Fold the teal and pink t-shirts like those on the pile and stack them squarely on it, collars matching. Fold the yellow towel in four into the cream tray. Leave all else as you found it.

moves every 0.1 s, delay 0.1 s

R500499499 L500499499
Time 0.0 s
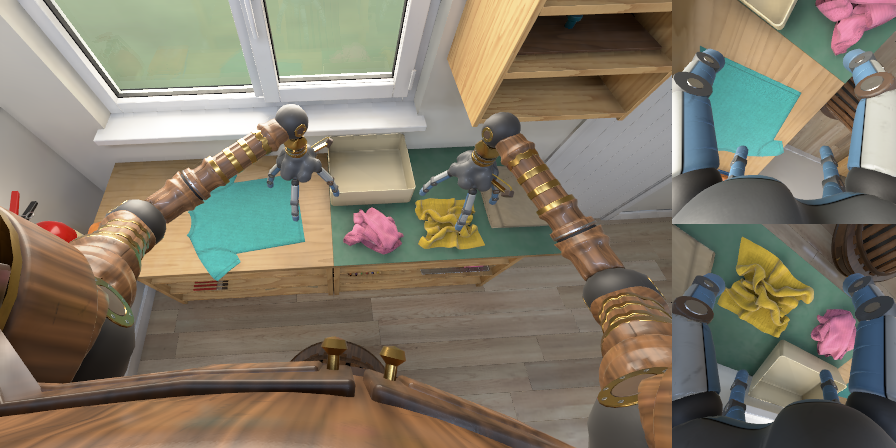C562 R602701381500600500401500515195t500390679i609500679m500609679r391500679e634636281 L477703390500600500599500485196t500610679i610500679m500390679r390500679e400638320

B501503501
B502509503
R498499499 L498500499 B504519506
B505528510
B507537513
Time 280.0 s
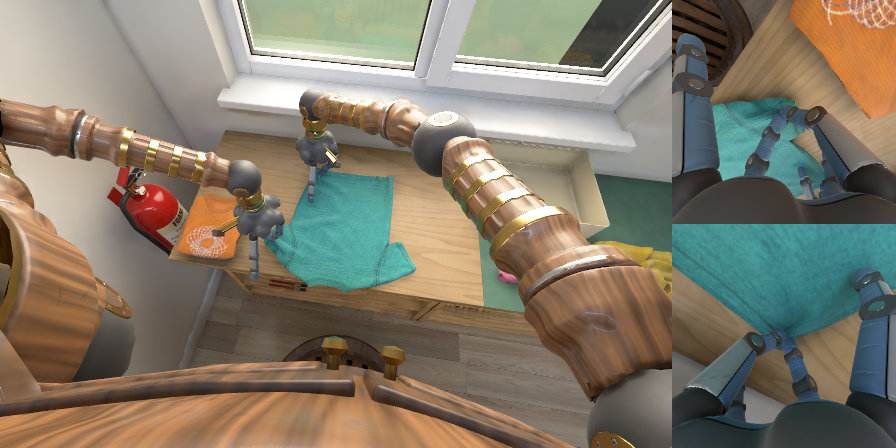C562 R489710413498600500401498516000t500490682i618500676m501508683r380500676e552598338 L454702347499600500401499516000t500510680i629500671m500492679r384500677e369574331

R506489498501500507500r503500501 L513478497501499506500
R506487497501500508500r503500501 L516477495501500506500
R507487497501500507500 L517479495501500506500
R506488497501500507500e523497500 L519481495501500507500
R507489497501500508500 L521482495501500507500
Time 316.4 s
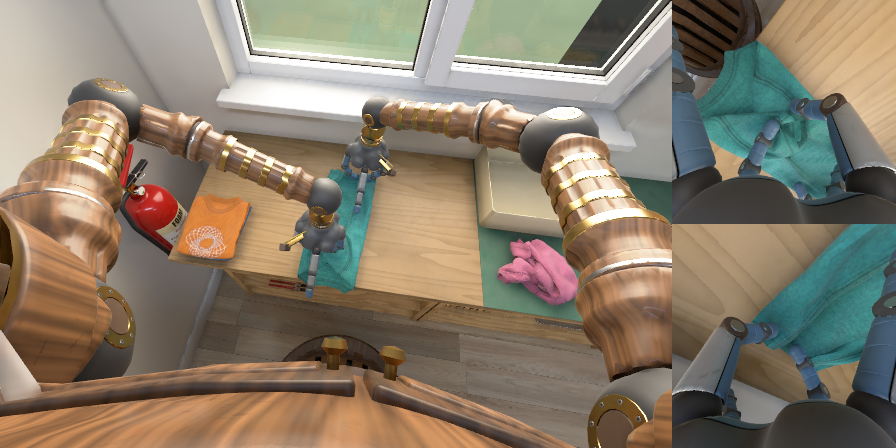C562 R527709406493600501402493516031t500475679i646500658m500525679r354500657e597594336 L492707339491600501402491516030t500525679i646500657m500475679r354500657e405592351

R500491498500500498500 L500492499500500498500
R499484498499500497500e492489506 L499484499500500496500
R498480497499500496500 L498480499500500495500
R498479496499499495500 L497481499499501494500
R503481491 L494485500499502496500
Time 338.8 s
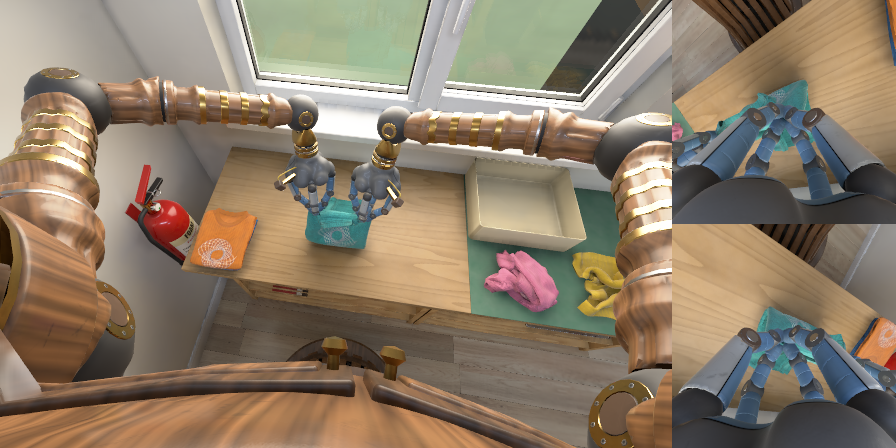C562 R526691360482594470412499548003t500489679i510498679m498512679r484500677e621589327 L490691367507594466401501483000t500508681i510501682m497490680r486499678e397586349

R507509524497508497500e483508507 L507509524498492504500e524509509
R506509523497508497500e482508507 L506509523498492504500e525509509
R506512522497507497500e480509508 L506512522498493504500e526510508
R506515522497507497500e478510508 L506515522498493504500e528511508
R505517521497507497500e475512508 L506517521498493504500e530513507
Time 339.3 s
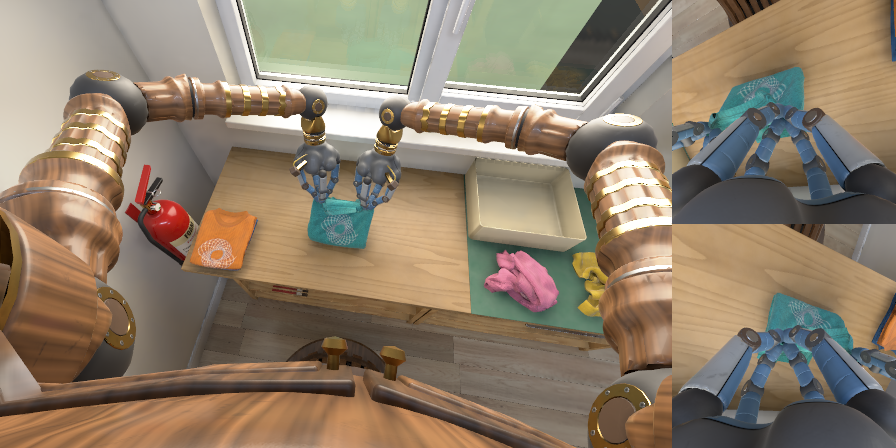C562 R529696372483593466419507559003t500489679i510498679m498512679r484500677e614592330 L493697379505592462405493470000t500508681i510501682m497490680r486499678e407589353

R505518520497507497500e473514507 L505518520498493504500e531514506
R506520519497507497500e472515506 L505520518498493504500
R505521517497508497500e470516506 L505521517499493504500
R504521515497507496500e467515506 L505521516499493504500
R503522513498506496500e465516505 L504521514499494504500
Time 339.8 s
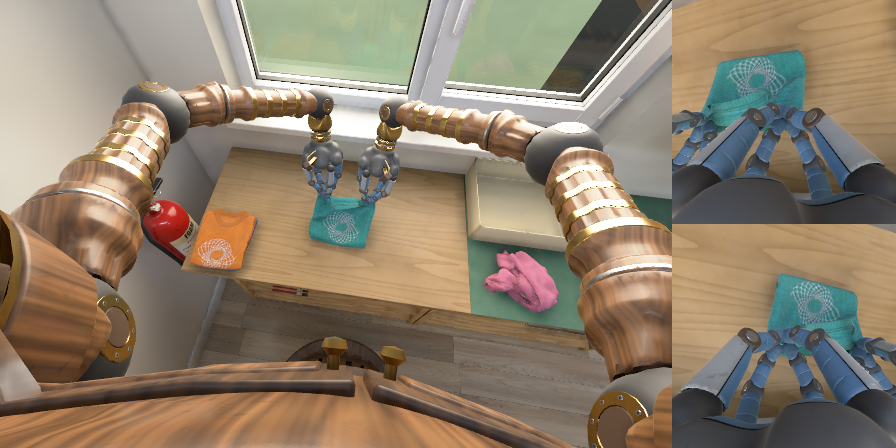C562 R532709384483590461430517569003t500489679i510498679m498512679r484500677e598600333 L496709391503590457411483457000t500508681i510501682m497490680r486499678e425598355

R503523512498505497500e462517503 L503522512499495504500
R503523511498505497500e456517504 L503523511499495504500
R503523509498504497500 L503523509499495504500
R502521507499504497500 L502521507499496503500
R502517505499503498500 L502517505500497503500
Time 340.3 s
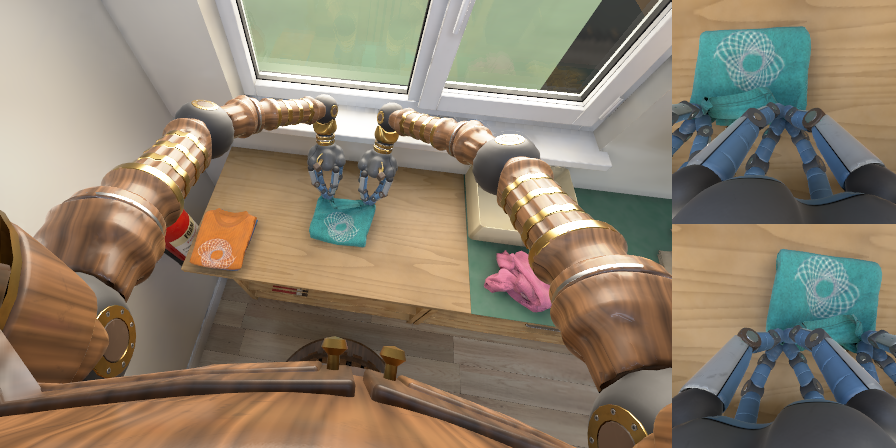C562 R533722391484589457437524574003t500489679i510498679m498512679r484500677e577609334 L497722397502589454417476450000t500508681i510501682m497490680r486499678e444608353

R501512502499502498500 L501512502
R501505498 L500506499501499501500
hold
R501497496
hold
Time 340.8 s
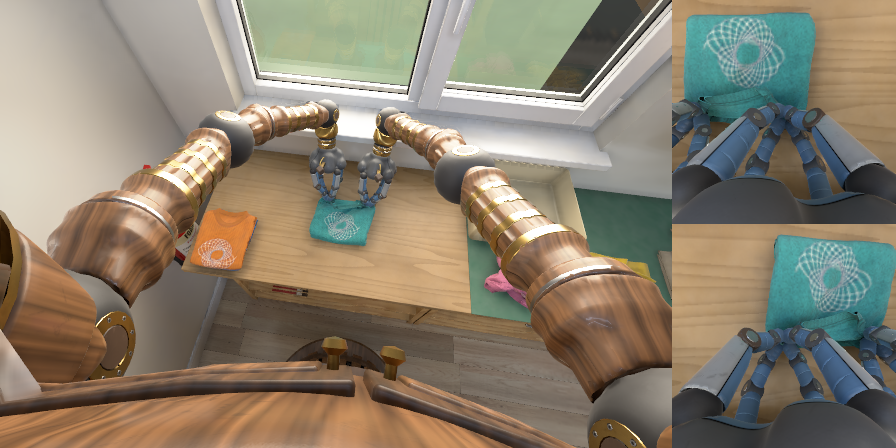C562 R534726392485589456439526575003t500489679i510498679m498512679r484500677e565613333 L497726398501589454418474448000t500508681i510501682m497490680r486499678e450610352

hold
hold
hold
L499497497
hold
hold
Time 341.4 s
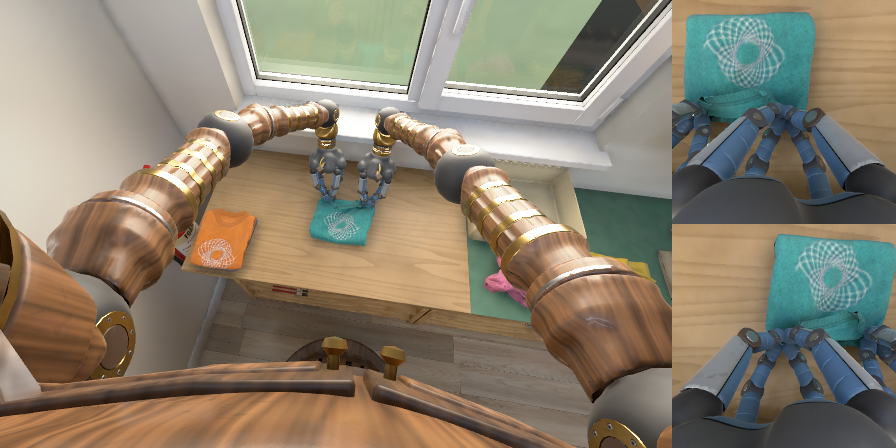C562 R534726392485589456439526575003t500489679i510498679m498512679r484500677e564613333 L497726398501589454418474448000t500508681i510501682m497490680r486499678e449610352

hold
hold
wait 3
R501498495t500526482i465502473m502463472r533500477 L500499498t500471480i458499468m503537471r534501476
R501499495t500514489i478502483m502476482r522500486 L500500498t500484488i473499481m503523482r522501485
R501499495t500493498i504502496m502501494r501500496 Lt500506497i500499492m503498494r500501496
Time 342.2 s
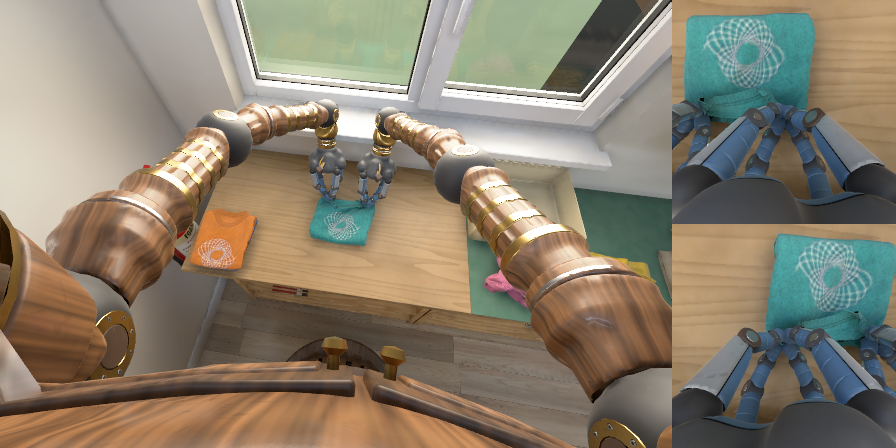C562 R534726393485589457439526575003t500489679i510498679m498512679r484500677e564613333 L497726398501589454418474448000t500508681i510501682m497490680r486499678e449610352

Rt500484500i520502501m502516499r487500501 L500500498t500515498i519499500m503479502r486501501
R500498494t500482501i520502502m502519501r485501503 Lt500518500i523498501m503478501r484500502
Rt500486501i519501502m501517503r486501504 L500499497t500517500i518498500m501482502r486500503
Rt500495500i507500500m501507501r495500501 Lt500508500i506499499m500494500r494500501
Ri501500500r499500500 Li500500499
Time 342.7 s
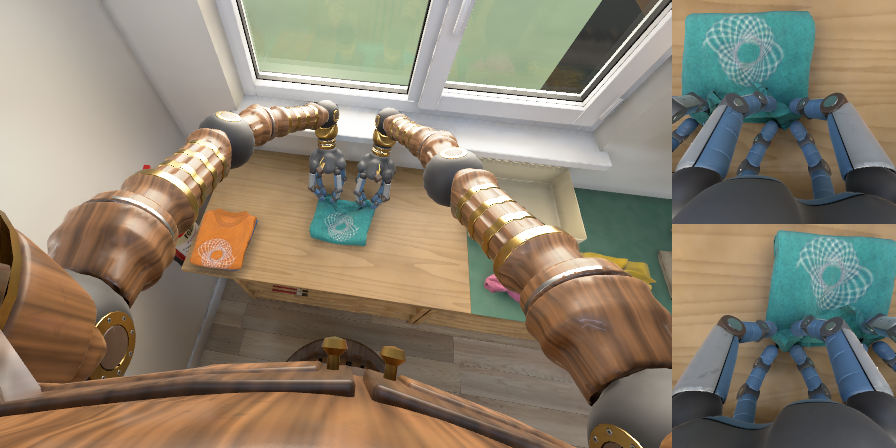C562 R534727393485589457439526575041t500469679i531500678m500530678r470500679e559614332 L497726398501589454418474448040t500529678i531500679m500469678r470500679e450611352

Rt500501500m500499500 Lm500501500
Rt500503499i497500499m500496499r505500499 Lm500501500r501500500
Rt500507497i491500496m500490496r511500496 Li499500500
R502496495t500510496i488500494m500487494r514500494
R502497498503501499500t500506498i492500497m500492497r508500497 L500498500503500500500
R501496498507501499500t500500501i500500501m500501501r499500501 L501498502507500499500
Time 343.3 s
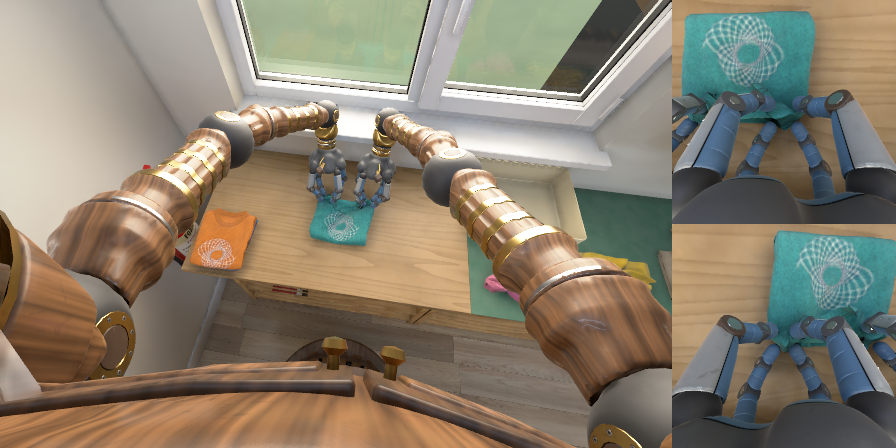C562 R534727393485589457439526575022t500478676i521500674m500520674r482500674e563613332 L497726398501589455418474448041t500530679i530500679m500470679r470500679e448610352

R504495501511500499500t500497502i504500503m500504503r495500503 L502497505510499498500
R504494505514500499500i505500503m500505503 L503496508513499498500e475488504
R503491508515500499500r497500502 L501492509515500497500e472484505
R503487508516499499500t500499501i503500501r498500501e534481501 L500487509516502496500
R502480503514495500500i502500501m500502501r498500501 L499480504513506496500
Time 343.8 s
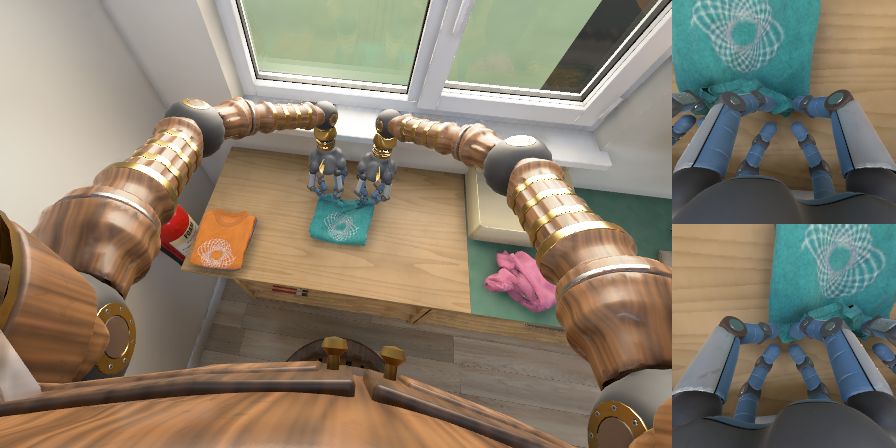C562 R534725396488596476440512579028t500476677i525500677m500524677r478500677e588606333 L498725403504596473418488444041t500530679i530500679m500470679r471500679e434604354

R502473497510490501500t500495501i504500501m500506501r493500501 L498474497509510496500
R502475493508487502500m500505501 L497475494507512495500
R502482491507486502500i503500501m500504501r495500501 L496481492506514496500
R502489489505484502500e514492498 L494488489504516497500e485492498
R502492487504483501500e511493498 L492492488504517497500e486493498
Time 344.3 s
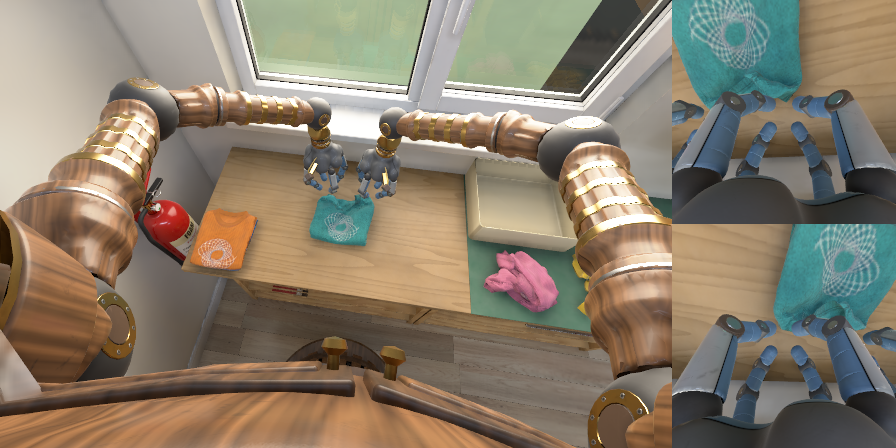C562 R536714396489599495424495565039t500471679i529500679m500529678r471500678e608594332 L497714403509599491407505463041t500530679i530500679m500470679r471500679e415593355

R502494484504482501500e512495496 L490495485504518497500e483495496
R501495480504482501500e513495495 L489495482504518498500
R501495478504482501500e513496495 L488496479503518498500
R501496477504482501500e513495495 L488496478503518497500
R501498476504482501500 L489497477504518498500
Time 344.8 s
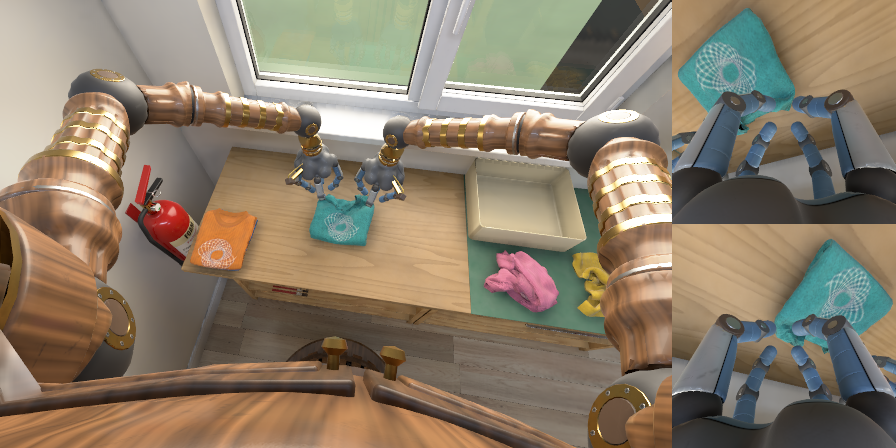C562 R536711388488599499408490537039t500471679i530500679m500530679r470500679e615590330 L491711395511599495401510494041t500530679i530500679m500470679r471500679e406589352

R499497477504482501500 L491497477504518498500
R499499478504482501500 L493498478503518498500
R497500479503482500500 L495500479503518499500e494496498
R496500479502482499500 L497501479502518500500
R495501480502482499500e497495503 L497501478502518501500
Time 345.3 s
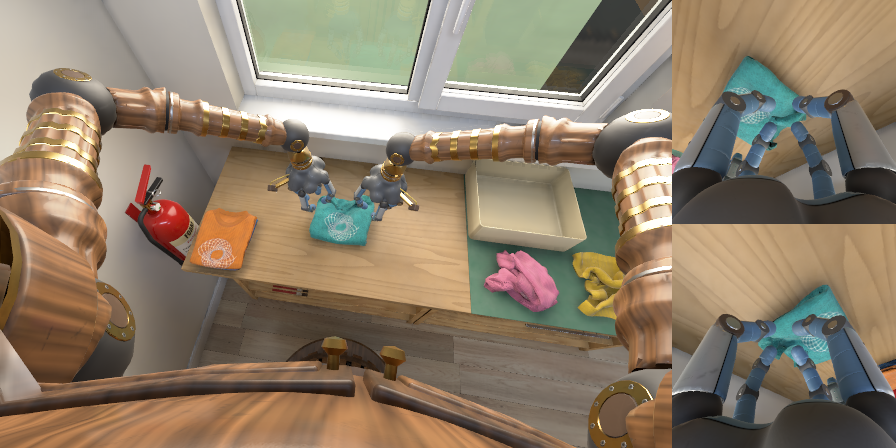C562 R536711376487599502401487502039t500471679i530500679m500530679r470500679e621587327 L487710384513599498405513530041t500530679i530500679m500470679r471500679e396586349

R494503480502482499500e494495505 L498502478502518501500
R492503479502482498500 L498503478502519501500
R490504478501481498500 L498504478502519501500
R489504479501481498500 L499504477502518502500
R490505479501483498500 L500505478502517502500e506496504
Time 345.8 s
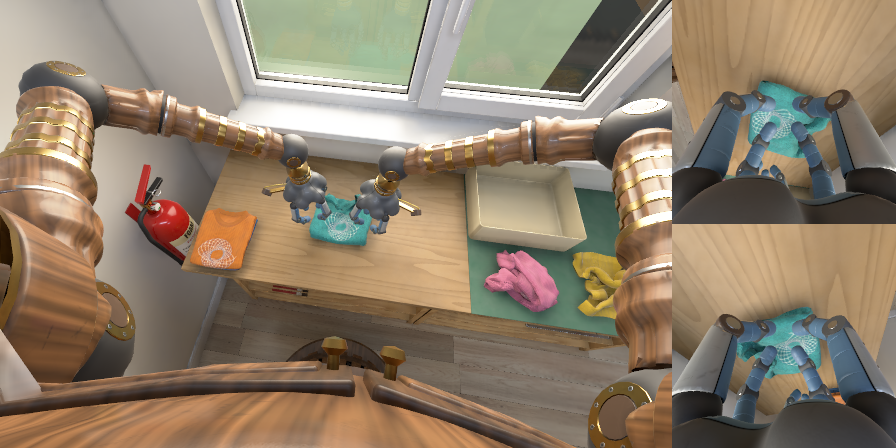C562 R532712365489599502406490467039t500471679i530500679m500530679r470500679e619584329 L485712372511599498422510562041t500530679i530500679m500470679r471500679e395583349

R491505481502485499500 L500505480502515501500e507497504
R492505484501488499500 L501505483501512501500
R494504488501491499500 L501504487501509501500
R496502493501494500500 L501501492501506500500
R498500497500498500500
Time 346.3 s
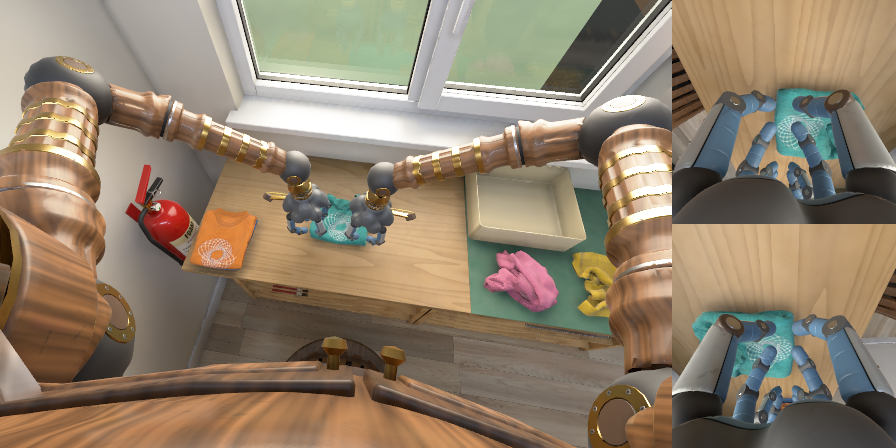C562 R527716356491600502418494443039t500471679i530500679m500530679r470500679e614585332 L485715363508600499441506580041t500530679i530500679m500470679r471500679e397582350

hold
L501500499
hold
hold
hold
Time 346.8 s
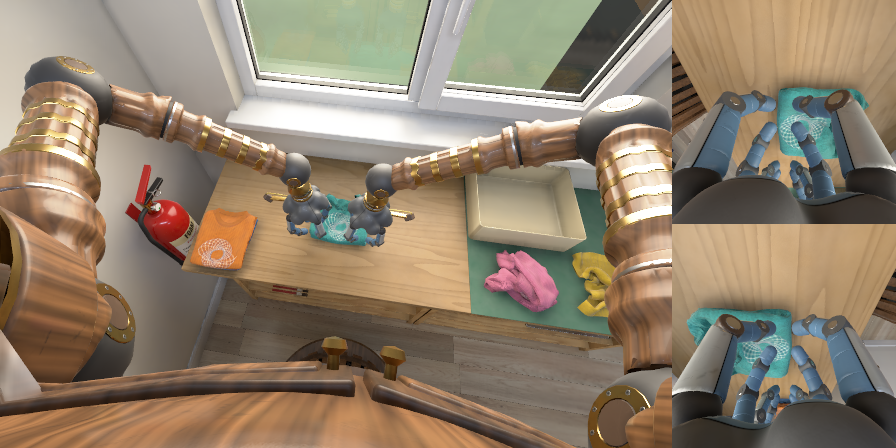C562 R526716356492600501419494442039t500471679i530500679m500530679r470500679e614585332 L485716362509600499442506582041t500530679i530500679m500470679r471500679e397582350

L501500499
hold
hold
R502502498 L500502499
R502506498 L500506499
R503511498500500499500 L499510499500500501500
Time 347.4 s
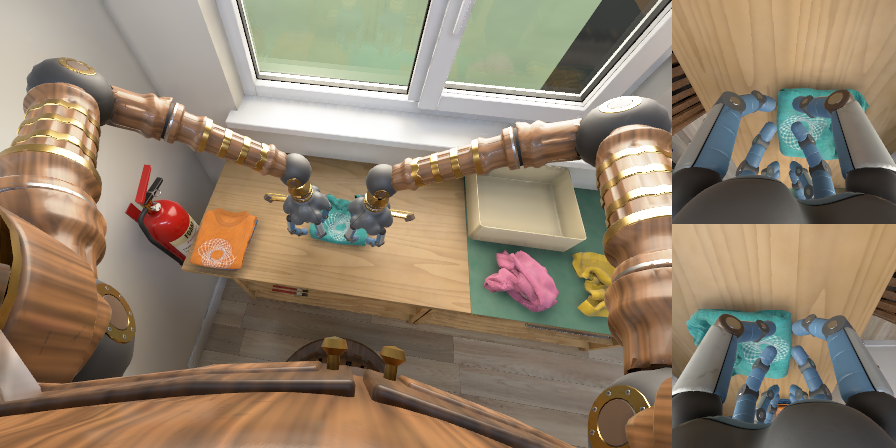C562 R527717356492600501419494442039t500471679i530500679m500530679r470500679e614585332 L485717362509600499442506581041t500530679i530500679m500470679r471500679e397583350

R503514498 L499513499
R503515498e494508501 L499515499500500501500
R502515498500500499500 L499516499501500501500e502519496
R501515499501500499500 L500515499e498526491
R501515498502500499500 L500515499502500501500e499523492
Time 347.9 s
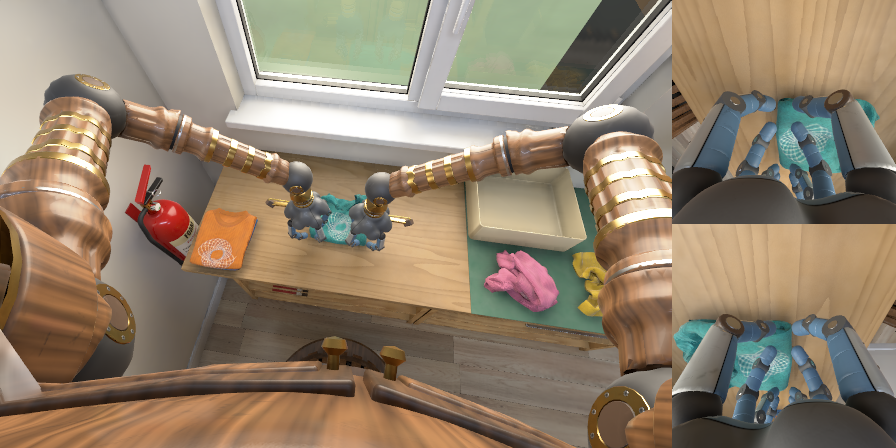C562 R528726355493600501419495442039t500471679i530500679m500530679r470500679e611591332 L484726362507600499442505582041t500530679i530500679m500470679r471500679e398592348

R500515498502500499500 L500515498503500501500
R500515499502500499500 L501515499
R501512499502500499500e497514497 L501512499502500500500
R501508499e500514495 L501508499
Re501510496 Lr498500501
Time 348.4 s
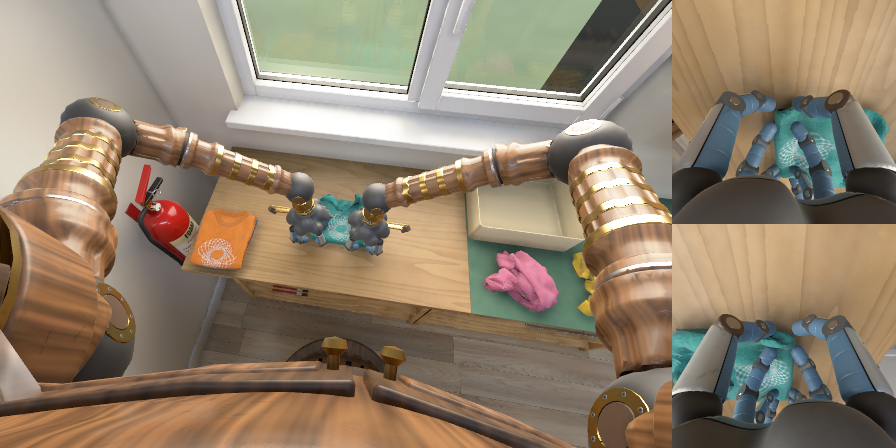C562 R528733356495600504419498441040t500471679i530500679m500530679r471500678e609597330 L485733363507600503442502582041t500530679i530500679m500470679r472500677e399598346

R501502498
Li499500500m500501500
Rr499500501 Lt500497499i494500498m500505498r503500499
Lt500493497i490500496m500510496r507500497
Rt500503500i496500500m500497500r502500501 Lt500489495i484500492m500516492r515500494
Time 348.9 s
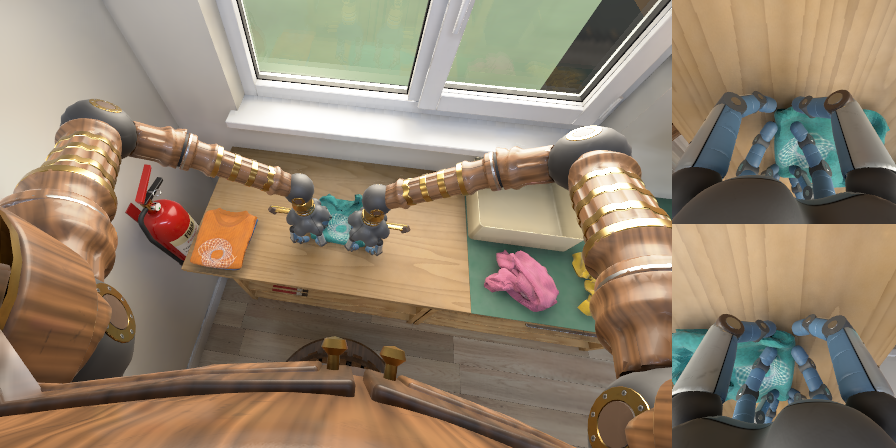C562 R528733356495600505419499442040t500471679i530500679m500530679r471500678e610598330 L485733363507600503442501582033t500527677i525500677m500474677r475500676e399599347

R501502499t500504500i495500500m500495500r503500501 L500502498t500483491i476500486m500524486r524500487
R500502499t500504500i495500500r503500501 L501501499t500481489i474500483m500527483r527500483
R500502499t500504500i495500500m500495500r498500501 Lt500486492i480500487m500522486r522499486
R501502499t500504500i495500500m500494500
R501502499t500504501i495500500m500494500 L501500500
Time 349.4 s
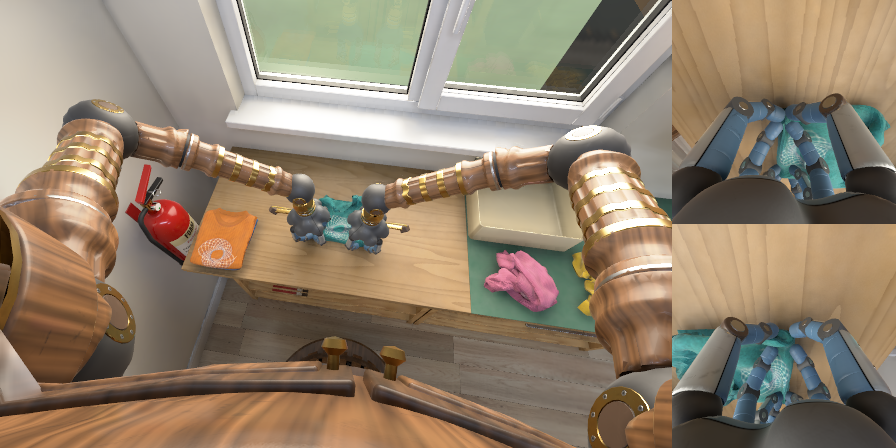C562 R527733356495600505419498442029t500477679i523500679m500525680r473500678e610598330 L485733363506600503442502582011t500516672i512501671m500486672r486501672e400599347

R501502500t500505500i494500500m500493499 Lt500487493
R500502500t500505500i494500500m500492499 L501500500
R500502500t500506499i494500499m500491498 L501500500i481499487m499521486r521499486
R500502500t500506499i494500499m499491498 L502501501t500487492i480500487
R500502500t500506500i494500499m499496498 Lm499522486r522500486
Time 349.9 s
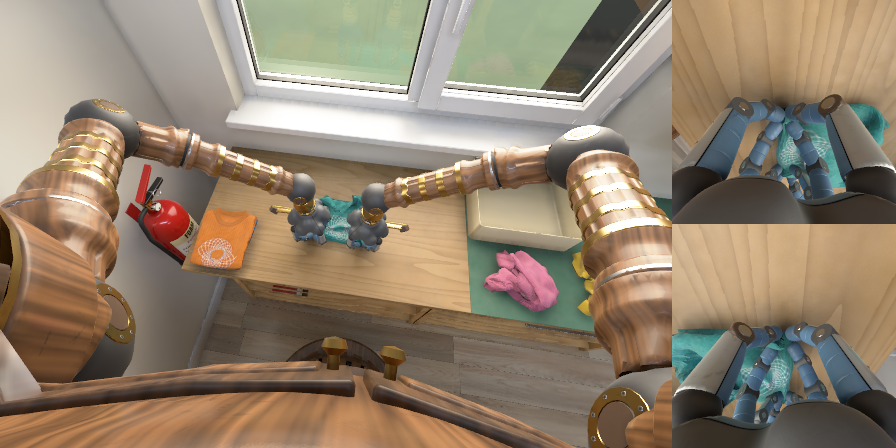C562 R527733357495600505419498442016t500484679i516500679m501520681r473499678e609598330 L486733364506600503442501582011t500516673i512500671m500485672r486500672e400599347

R500502500t500505500i494500499 L501500500
R500502500t500506500i493500499 L501500500
R500502500t500507499i493500499 L502501500t500486491
R500502500t500507499i492500499 Lm499522485
R500502500t500510494i486499492m500485493r508501497 L501500500
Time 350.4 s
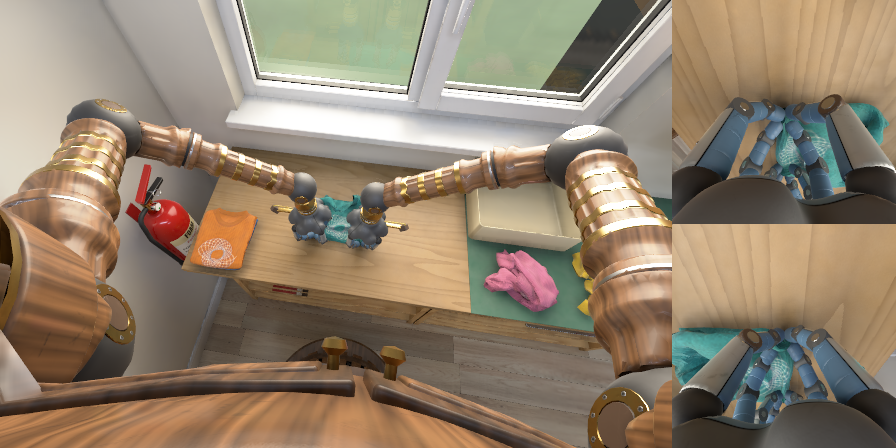C562 R527733357495600505419499442012t500489681i513501682m500521681r473500678e609598331 L486733364506600503442501582011t500516673i512501672m501486672r486501672e401599347

Rt500519487i472499481m500471483r523500489
Rt500526482i462499470m500460473r534500480
Rt500526482i461499469m500461472r530501480
Rr528501481
Ri462498470r527500482
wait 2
R501497499 L500497499
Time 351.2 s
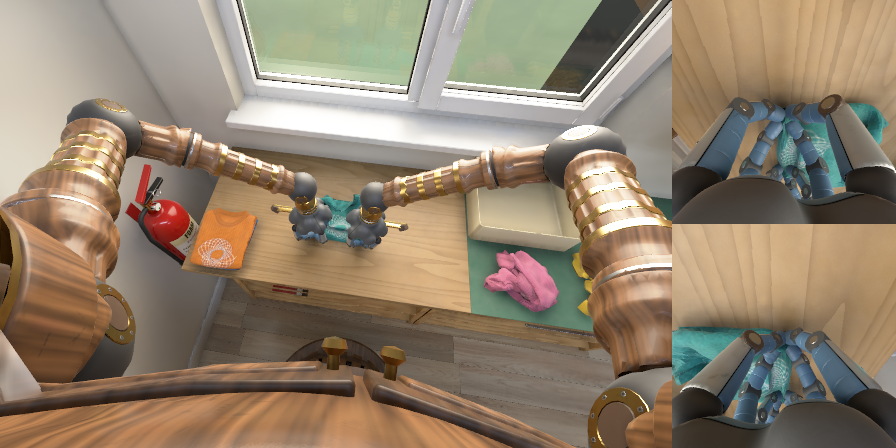C562 R526733357495600504419498441003t500493678i509502679m499516679r481500675e609598331 L486733364506600503442501582011t500516673i512501672m501486672r486501672e401599347

R501493500 L500493499
R501488500500500501500 L500488500
R501484500 L500484501500500499500r522499485
R501482501500500501500 L501481501499500499500
R501481501 L501481501
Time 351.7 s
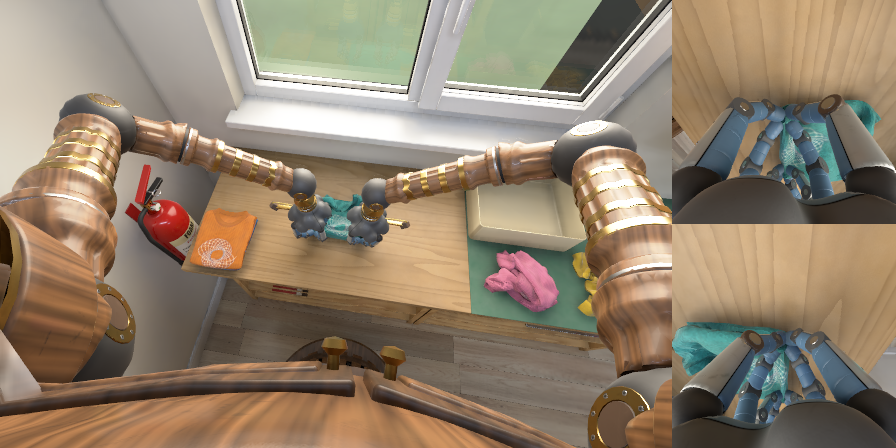C562 R527728358494600504419498442001t500494678i509503679m498515679r481500675e611595330 L486728364507600503442502582011t500516673i512501672m500486672r486501672e399596347

R502482503499500500500e501486504 L501482503499500500500
R502482504498500500500 L501482503498500500500
R501482504 L501482504e502486505
R501483504499500500500 L501483505499500501500
R502487502 L501486503
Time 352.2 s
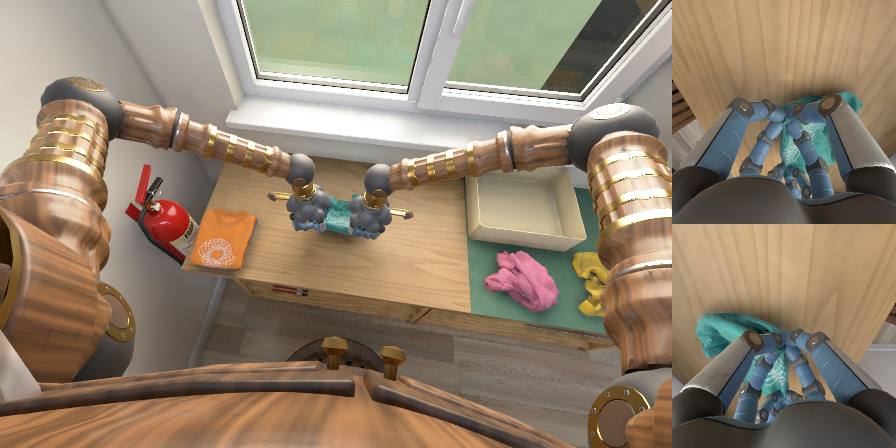C562 R527717360494600503419496441001t500494678i508504679m498515678r481500675e613587332 L486718367507600500442504581011t500516673i512501672m500486672r486501672e398587349

R502491502499500500500 L501491501499500500500
R501495500 L501495500
hold
L500499499
hold
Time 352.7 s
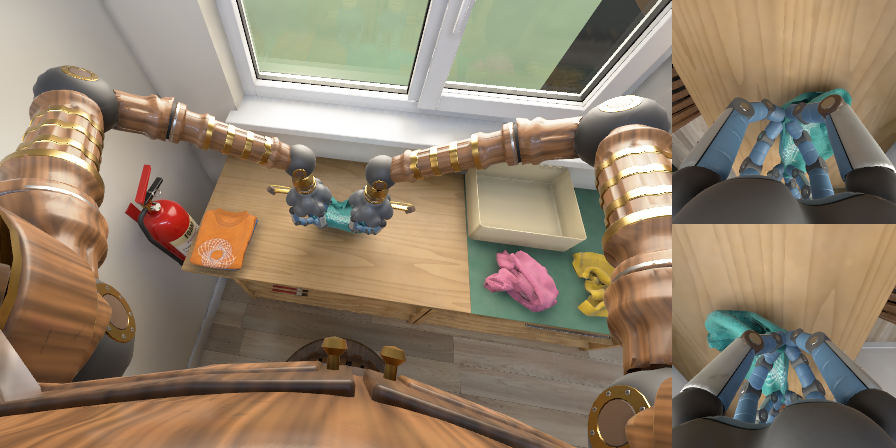C562 R527714361494600501419496442001t500494678i508504679m498515678r481500675e614585332 L487714368507600499442505581011t500516673i512501672m500486672r486501672e397586350

hold
hold
Li480499486
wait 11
R501494502 L501494501
R501489505 L502489504
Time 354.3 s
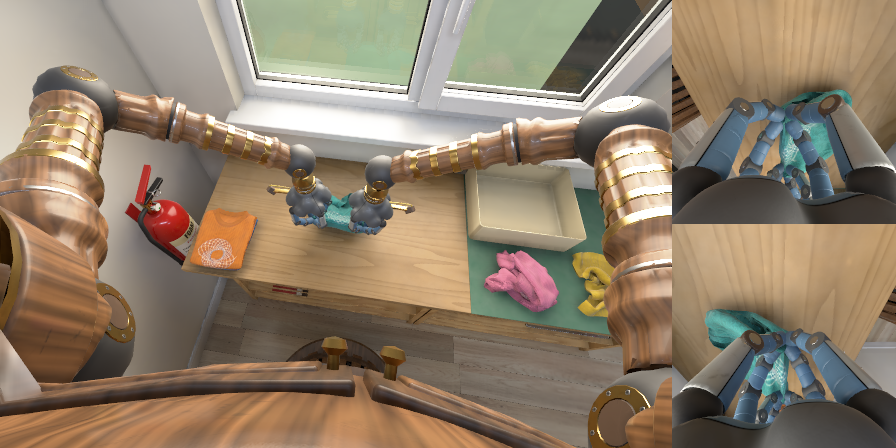C562 R527714361494600501419496442001t500494678i508504679m498515678r481500675e614585332 L487714368507600499442505581011t500516673i512500671m500486672r486501672e397585350

R502484507 L502484507
R502481508 L502481508
R503477509e502485502 L502477509
R502474509e502483502 L502474509
R502473509e503484501 L502473508
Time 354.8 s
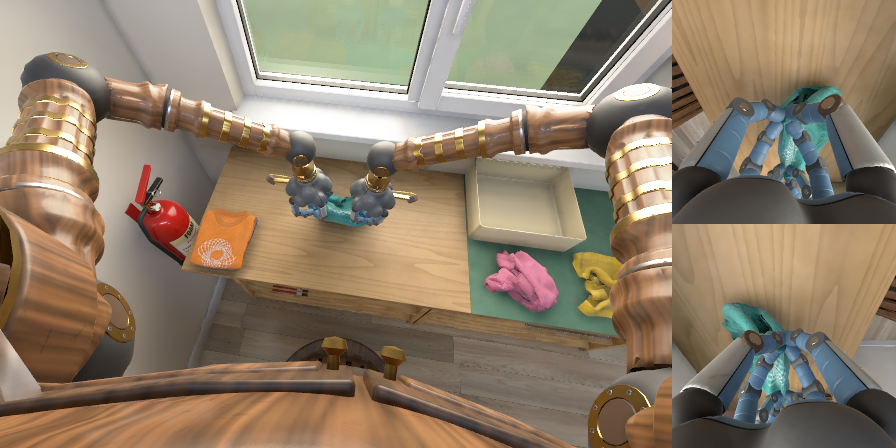C562 R528705365493600502419496442001t500494678i508504679m498515678r481500675e615579332 L487706372507600499442505581011t500516673i512500671m500486672r486501673e397580350

R502474507e502486501 L502473508
R502473507e502484501 L501473507
R502472507e503485500 L501472507
R501472506e502485500 L501472506
R500472504e502484500 L501472505
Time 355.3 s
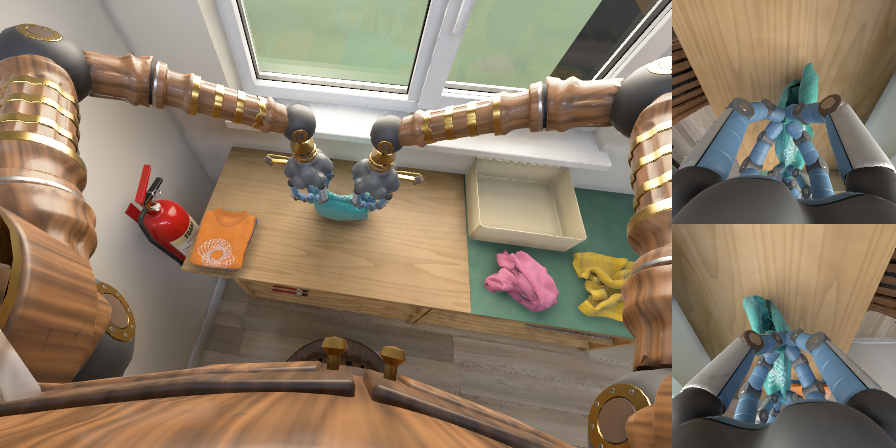C562 R529689371493600502419496442001t500494678i508504679m498515678r481500675e618568332 L488689377507600499442505581011t500516673i512500671m500486672r486501673e395568351

R500472502e501485500 L500472502e500483501
R499473500e502487499 L499473499e497483500
R498473497e501494500 L498472497e496483498
R496473493e501485499 L496474494
R496475492e499483500 L496475492
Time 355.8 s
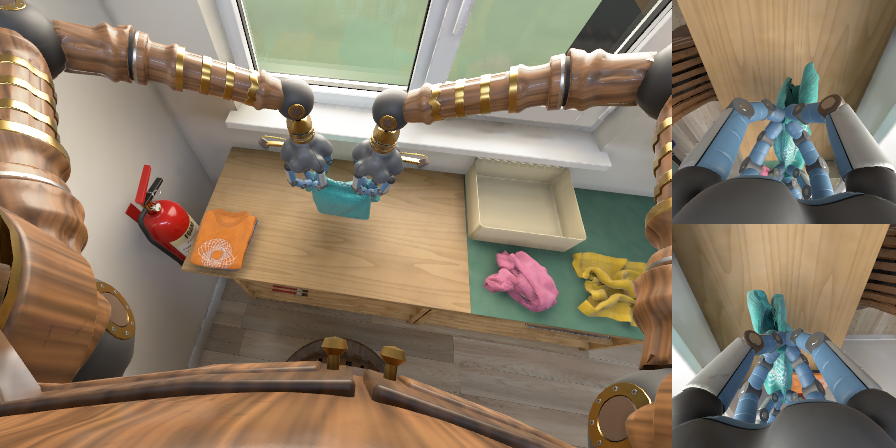C562 R528676372494600501419496442001t500494678i508504679m498515678r481500675e619561332 L487676378507600499442505581011t500516673i512500671m500486672r486501673e393559350

R496478491e501487499 L496478491
R497483491e501492499 L497482491
R498487493e499493500 L498486493
R499493496 L499493495
L500498498
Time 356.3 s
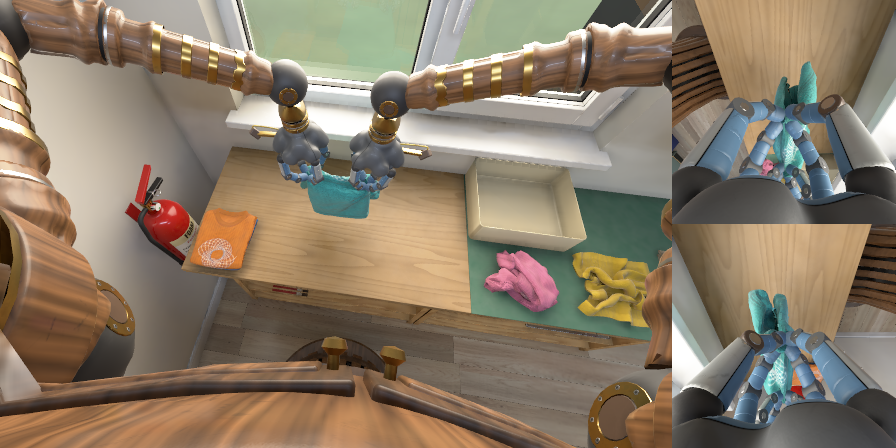C562 R526664368494600502419496442001t500494678i508504679m498515678r481500675e620552331 L485664374507600499442505581011t500516673i512500671m500486672r486501673e389551348

hold
hold
hold
hold
R501499498
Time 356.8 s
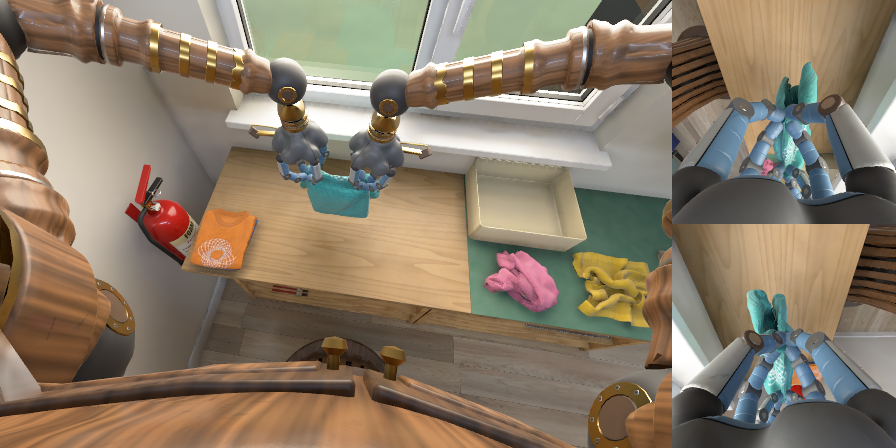C562 R526664368494600501419496442001t500494678i508504679m498515678r481500675e619552331 L485664374507600499442505581011t500516673i512500671m500486672r486501673e389551347

hold
hold
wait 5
R502499503 L502499503
R503499507 L503499507
R504500511 L504500511
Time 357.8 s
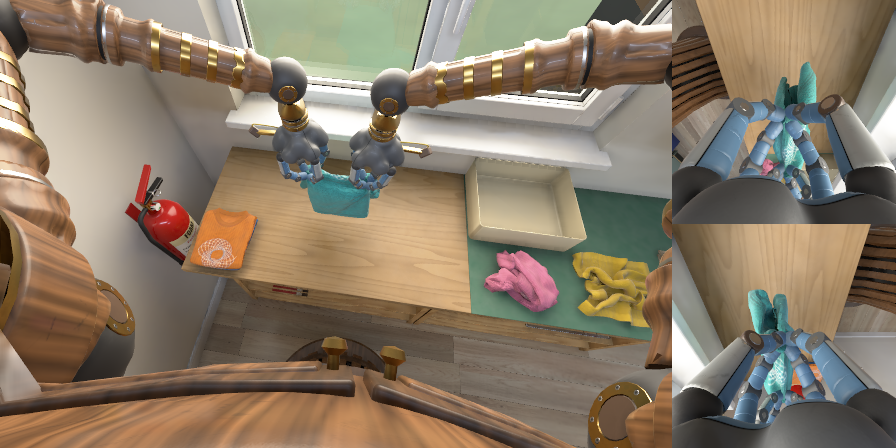C562 R526664369494600501419496441001t500494678i508504679m498515678r481500675e620552331 L486664375507600499442505582011t500516673i512500671m500486672r486501673e389551348

R505500515 L505500514
R506501517 L506500517
R507501518e497505502 L507500518
R506502518e497505502 L506501518
R506502518e495506503 L505502518
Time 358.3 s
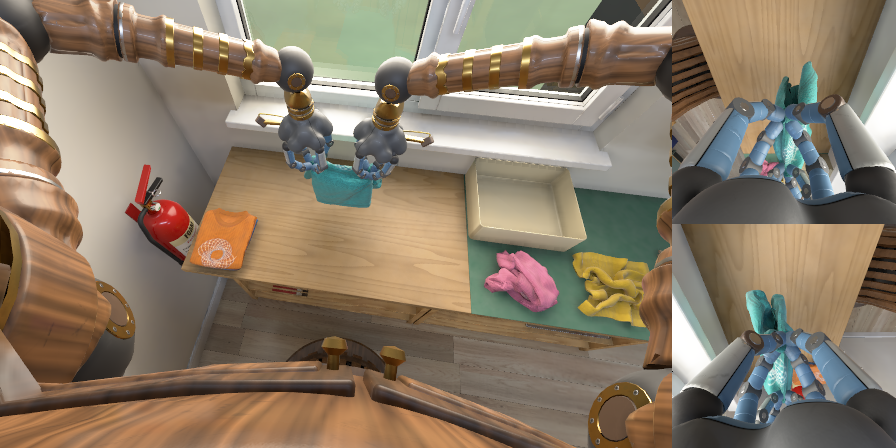C562 R529665379493600501419495442001t500494678i508504679m498515678r481500675e619555332 L488665386507600499442505581011t500516673i512500671m500486672r486501672e394554350

R506502517e495506503 L506503518
R506502517 L506503518
R505503518 L505502518
R505504518 L506503517e515505507
R506504518e494509503 L506505518
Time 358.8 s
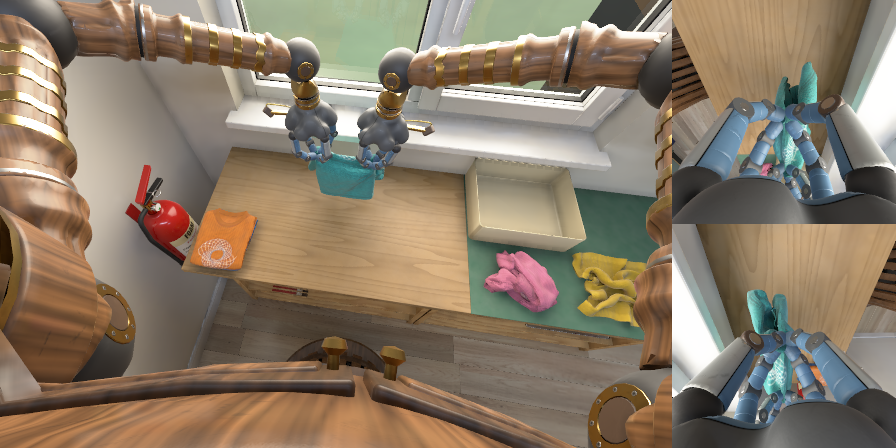C562 R532667390494600501419495442001t500494678i508504679m498515678r481500675e616558333 L491667396507600499442505581011t500516673i512500671m500486672r486501672e400557353

R506505518e491509505 L506506518
R505507518e491510505 L505506518
R505509517e490513505 L505508517e508509504
R505509517e490514504 L505509517e514516506
R505509516e490513504 L505509516e516515506
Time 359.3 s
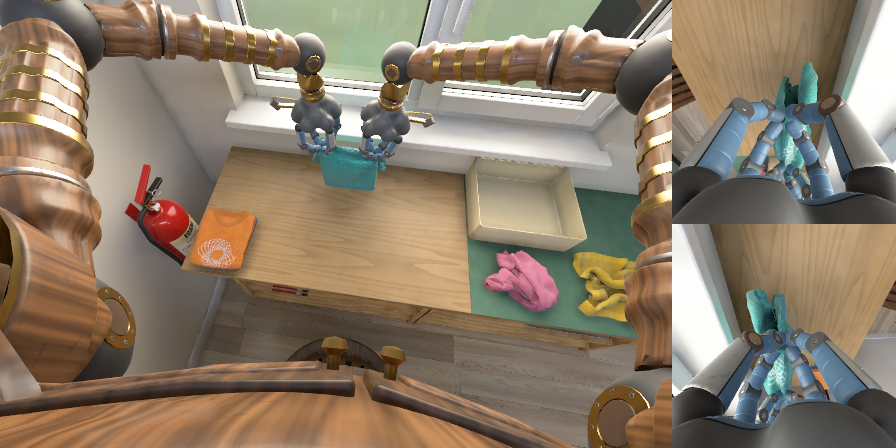C562 R535672401493600501419495442001t500494678i508504679m498515678r481500675e612563335 L494672407507600499442505581011t500516673i512500671m500486672r486501672e407562356

R504512513e491514503 L505512513
R504512512e489513504 L504512512
R504515510 L503514510
R503516509 L503516509
R502518506 L503518506
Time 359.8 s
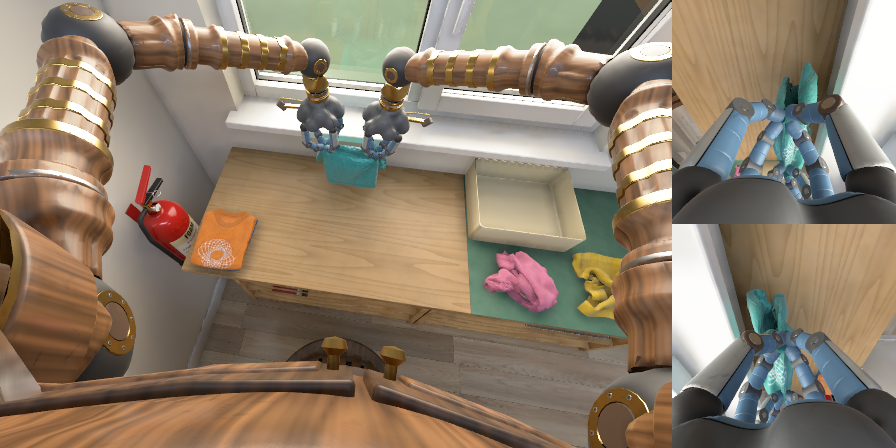C562 R536681408493600501419495442001t500494678i508504679m498515678r481500675e608570336 L496681414507600498442505581011t500516673i512500671m500486672r486501672e413569358

R502518503501500500500 L502519503
R501518497503500500500e497512500 L500518497503500500500
R499517490504500500500e499507500 L499516490505500499500
R498514485505500499500 L498514485505500499500
R498512483505500499500 L498512483505499499500
